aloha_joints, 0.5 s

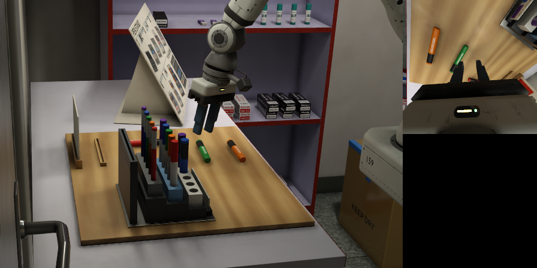R joints 37 33 118 8 19 14, 467 -293 97, 17 -8 -98, 84 53 11, 29. Torso joints 554. Base. Camera 865 1090 630, -26 -90 -36, -97 26 4
[0.643, 0.569, 2.064, 0.132, 0.326, 0.248, 0.27, 0.554, 0.000, 0.000, 0.000]

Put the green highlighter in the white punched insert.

[0.759, 0.690, 1.837, 0.229, 0.667, 0.338, 0.27, 0.554, 0.000, 0.000, 0.000]
